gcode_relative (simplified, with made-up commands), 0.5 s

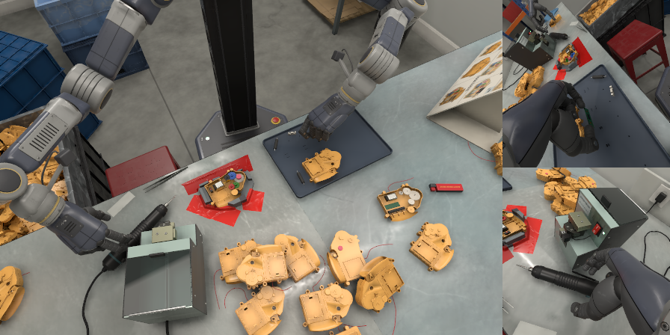R 562 -434 83, -23 20 -95, 85 51 -10, 60, tips 15 10 124, 23 84 125, 6 85 125, -10 40 66, -21 39 60. L 433 116 47, 0 -1 -100, -18 98 -1, 19, tips 17 -23 106, 17 -71 108, 7 -44 67, -10 -41 60, -21 -40 54. Base. Camera 883 -178 738, -50 11 -86, 28 96 -4

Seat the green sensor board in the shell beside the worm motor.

T1 G91 G1 X0.0 Y0.0 Z0.0 A0.0 B0.0 C0.0 S60.5
T2 G91 G1 X17.5 Y-108.9 Z-1.1 A-0.1 B-0.1 C1.3 S4.1
